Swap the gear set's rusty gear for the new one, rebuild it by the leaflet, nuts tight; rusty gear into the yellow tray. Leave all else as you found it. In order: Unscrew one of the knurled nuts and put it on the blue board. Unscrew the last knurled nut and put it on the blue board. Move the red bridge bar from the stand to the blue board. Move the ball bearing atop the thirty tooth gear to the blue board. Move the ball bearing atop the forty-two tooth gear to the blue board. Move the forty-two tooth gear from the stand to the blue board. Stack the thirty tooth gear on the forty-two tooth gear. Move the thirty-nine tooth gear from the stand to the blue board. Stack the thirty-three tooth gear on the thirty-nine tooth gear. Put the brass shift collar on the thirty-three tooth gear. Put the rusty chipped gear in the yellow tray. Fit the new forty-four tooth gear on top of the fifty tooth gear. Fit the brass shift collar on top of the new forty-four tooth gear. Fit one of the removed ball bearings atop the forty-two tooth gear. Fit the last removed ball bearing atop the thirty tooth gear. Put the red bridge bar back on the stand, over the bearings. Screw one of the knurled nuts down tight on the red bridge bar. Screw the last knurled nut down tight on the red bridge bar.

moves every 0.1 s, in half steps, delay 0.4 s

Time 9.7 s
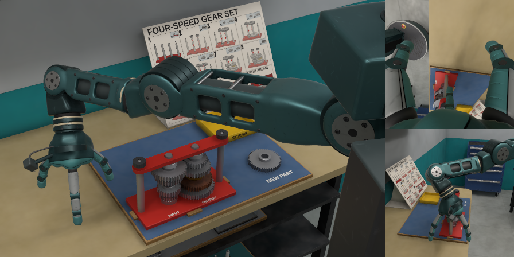C535 R442707482500600500481500598148t500416653i573542653m427542653e493632467

hold
R500494500
R500482500e500482500
R500466500e500466500
R501454498e497444501
R503448499e496434502
R500448500e497440501
R500460500e500458500
R500466500e500466500
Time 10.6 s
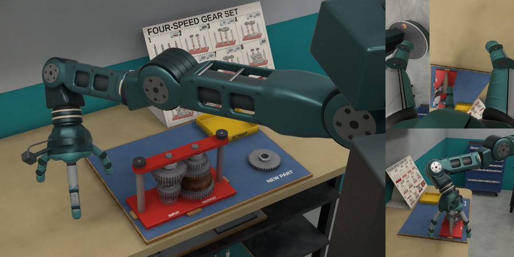C535 R442701482500600500481500598148t500416653i573542653m427542653e493624467

R500466500e500468500
R500466500e501470498
R503474499e504492498
hold
R500500500
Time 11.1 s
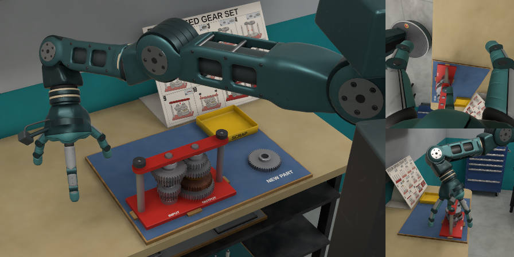C535 R442689482500600500481500598148t500416653i573542653m427542653e493612467

hold
hold
R500498500
R499498502501498503500t500503500i497498500m503498500
R488498509504490509500t500509500i493496500m507496500
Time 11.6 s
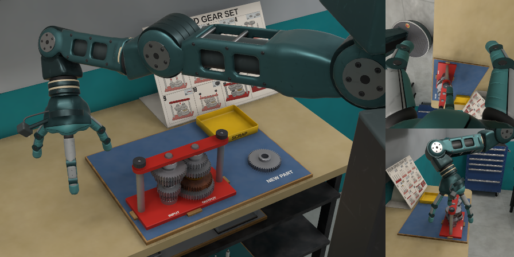C535 R442686482500600500481500598148t500416653i573542653m427542653e493611467

R474498522511480518500t500512500i490494500m510494500e508534493
R459498531519468527500t500510500i490495500m509495500
R447492536524458535500t500508500i491495500m509495500
R445486535525452536500t500505500i491495500m509495500
R450484531526450534500t500505500i491495500m509495500
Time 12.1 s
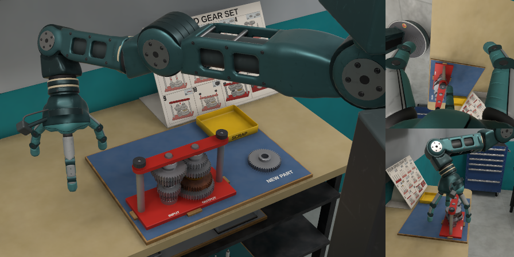C535 R438686486490599505471492595132t500426653i564537653m436537653e494613467

R456482528526450531500t500506500i491495500m509495500
R462480522526450527500t500507500i491495500m509495500
R468478516528450523500t500508500i490494500m510494500
R473480510529448522500t500508500i490494500m510494500
R483482506528446519500t500508500i490494500m510494500
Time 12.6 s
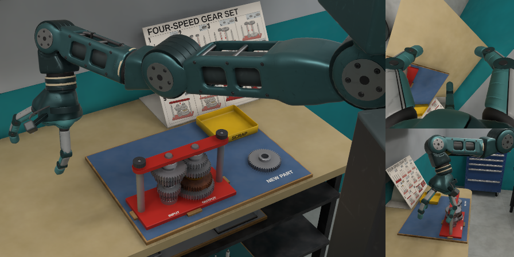C535 R424682494458590514443462572108t500435653i552530653m447530653e495622465

R492484502530446515500t500508500i490494500m510494500
R501488498532446512500t500508500i489494500m511494500
R508492493533444507500t500510500i489494500m511494500
R518498492531444502500t500512500i495497500m505497500
R528504488532444498500t500512500i495497500m505497500
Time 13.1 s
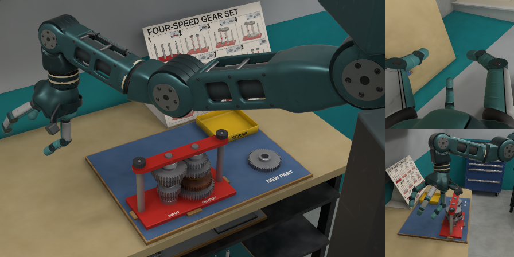C535 R418676496436576510427436525078t500447653i538522653m462522653e498631463

R539510485532446493500t500513500
R549514484531448490500t500505498i490494497m510494497
R562520485531448486500t500517494i477487489m524486489
R572524484530448480500t500504499i496498499m504498499
R585528482529448475500t500500502i507504503m493504503
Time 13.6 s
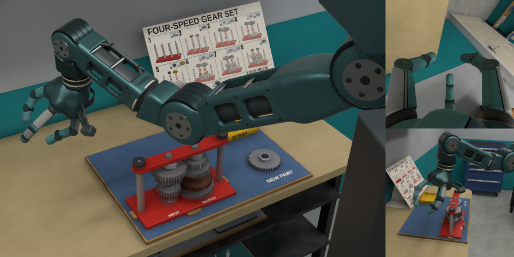C535 R425677493435576496431438462049t500466653i528516653m472516653e504643459

R596532482528448472500t500494503
R602532483525452468500
R604528484522458466500
R606524485519462467500
R609520485517464466500
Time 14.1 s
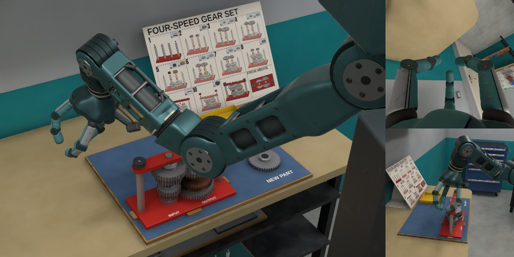C535 R448684489455589491451467420042t500469652i525514652m475514653e514657452

R613516485515466462500
R610512486512468463500
R588506489508476470500
R558502492505486480500
R527502497502494489500
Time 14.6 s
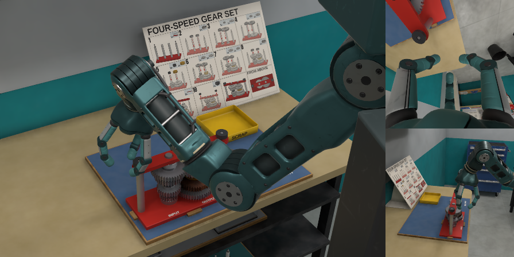C535 R475690485484599496473492404045t500469652i526515653m473515653e527669445

R507502500
hold
R500500500
hold
hold
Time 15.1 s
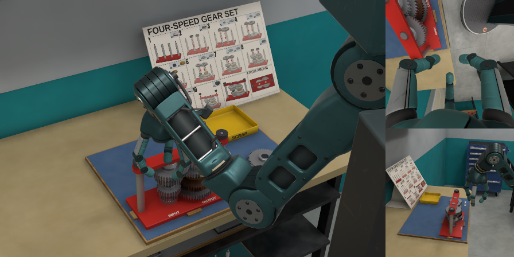C535 R490691484500600500484500401045t500469652i527515653m473515653e533672441

hold
B500500495
B501500487
B502500477
B503500469
B503500461
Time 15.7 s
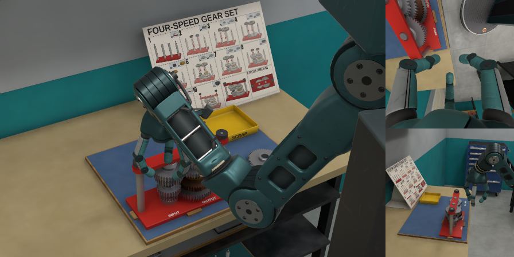C535 R490691484500600500484500401045t500469652i527515653m473515653e533672441

B504500453
R502500501 B504500446
B505500440
R502500501 B505500434
B506500429
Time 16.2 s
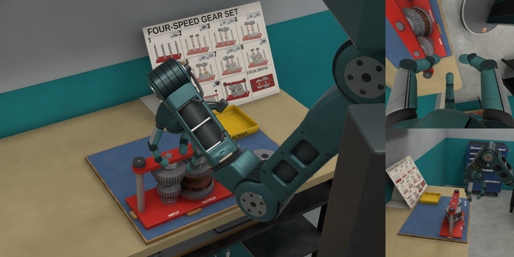C535 R502691496500600500470500405045t500469652i526515653m473515653e538672447

B506500425
R502500500 B506499421
B506499418
B507499417
B507499417
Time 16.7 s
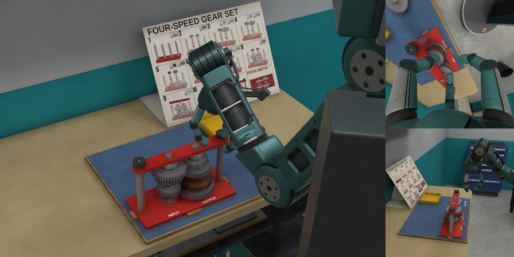C535 R525691512500600500449500414045t500469652i527515653m473515653e550672456

B507499418
B506499419
B506499421
B506499425
B506499429
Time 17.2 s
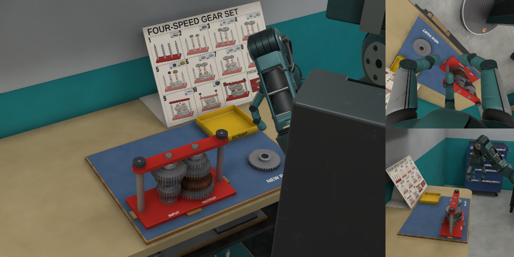C535 R560691524500600500425500434045t500469652i526515653m473515653e566672464

B505500434
B505500440
B504500446
B504500452
B503500460
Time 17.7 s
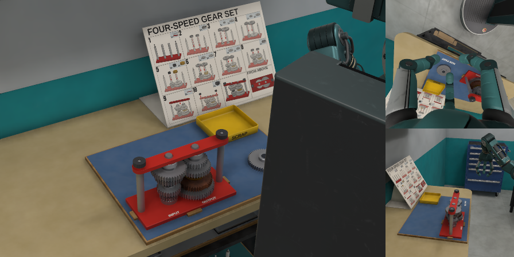C535 R593691525500600500410500457045t500469652i526515653m473515653e583672465

B502500469
R498500501 B502500477
B501500485
R496500501
B501500504
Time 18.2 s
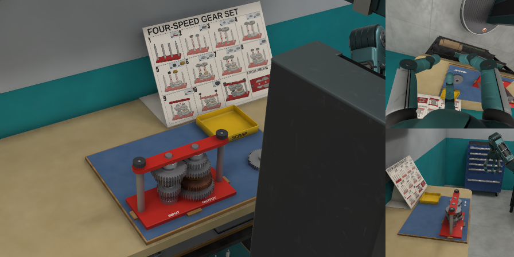C535 R613691522500600500404500473045t500469652i527515653m473515653e592672464

B503500515
B506500526
R501500502500498500500 B508500536
B510500544
B511500553
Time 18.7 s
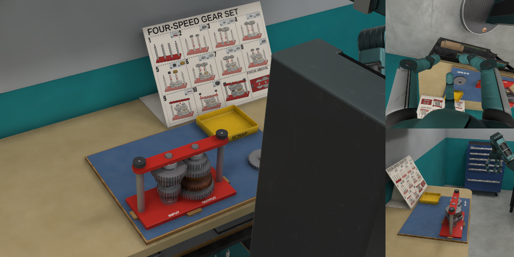C535 R614691522500600500403500474045t500469652i527515653m473515653e593672464

R498500501 B513500560
B515501567
B516501573
B517501577
B517501579
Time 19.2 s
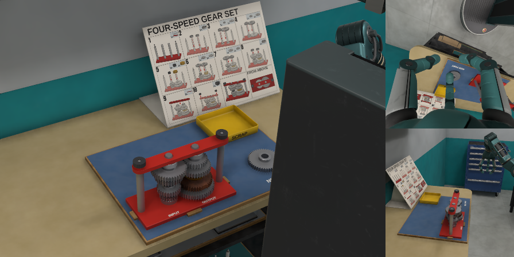C535 R597691531500600500411500455045t500469652i527515653m473515653e589672470

B518501581
B518501583
B518501582
R498500500 B517501580
B517501576
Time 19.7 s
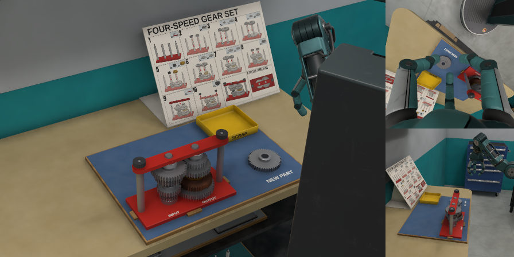C535 R573691539500600500425500433045t500469652i527515653m473515653e580672478

B516501571
B514501565
B513501558
R502500498 B511501550
B509501540
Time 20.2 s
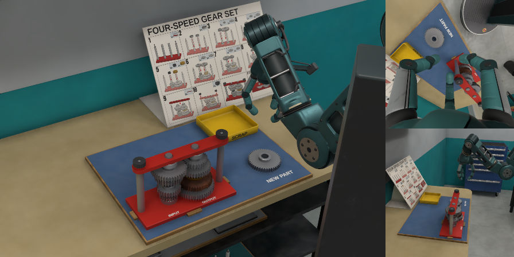C535 R542691540500600500449500414045t500469652i526515653m473515653e569672484

B507500530
B505500520
R502498501 B502500510
hold
hold
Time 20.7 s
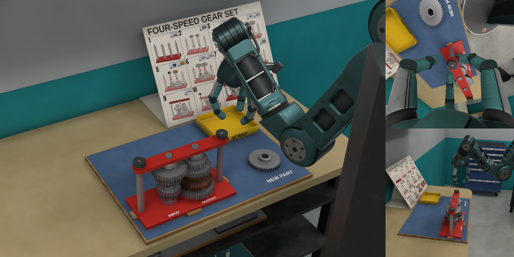C535 R528691536500600500463500407045t500469652i526515653m473515653e561672485

hold
hold
hold
E503499
E521496
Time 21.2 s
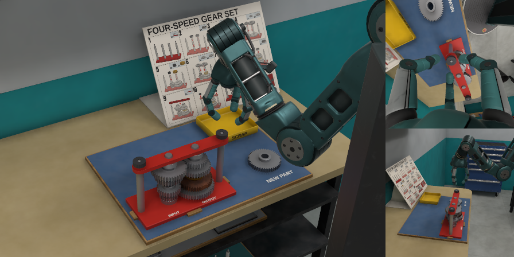C535 R526690536500600500465500406045t500469652i526515653m473515653e560672485

E550491
E576486
E586484
E573487
hold
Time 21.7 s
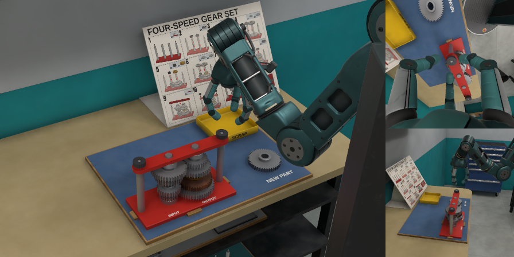C535 R526690536500600500465500407045t500469652i526515653m473515653e561672485

hold
hold
hold
hold
hold
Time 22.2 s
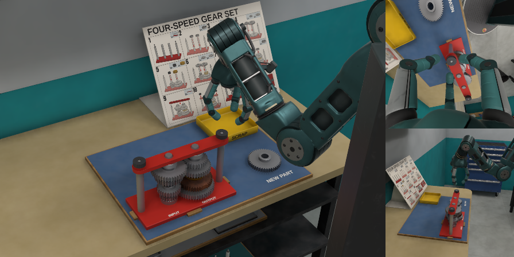C535 R526690536500600500465500407045t500469652i527515653m473515653e561672485

hold
R494506497500506500500
R491512495500510500500
R485516492500512500500
R484518491500510500500
R487516494500508500500
R490510496500506500500
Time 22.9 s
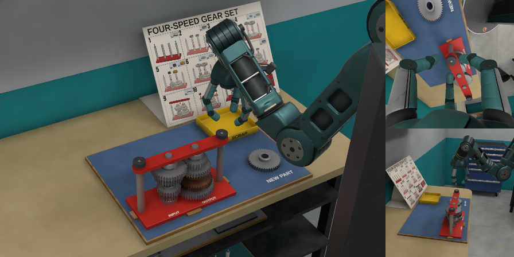C535 R525692535500600500460500408045t500469652i527515653m473515653e560672485

R494506497500504500500
hold
R499502499
hold
hold
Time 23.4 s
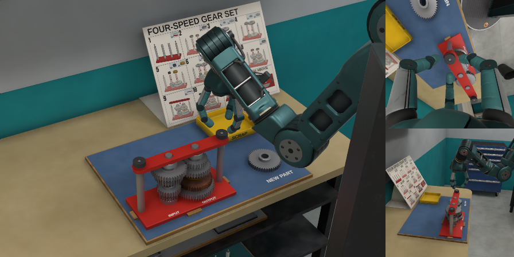C535 R522695534500600500455500411045t500469652i526515653m473515653e559672484

hold
R500504500500502500500
R500510500500504500500
R500524500500512500500
R499534499500518500500t500502500i497498499m503498499
R499532499500516500500t500508500i492495499m508495499
